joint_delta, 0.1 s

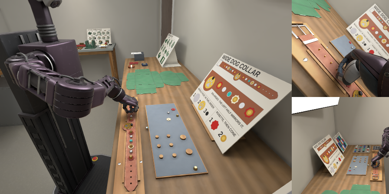R joints 87 25 -111 132 35 -71 89, 381 36 906, -1 0 -100, 85 52 -1, 0, tips 14 35 90, 16 44 92, 6 37 57, -8 34 51, -18 34 45. Torso joints 670. Camera 642 -545 1339, -26 84 -48, 96 28 -4

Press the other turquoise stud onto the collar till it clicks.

R492500496495490502500500t500502499i500499499m500500500r500500500l500500501
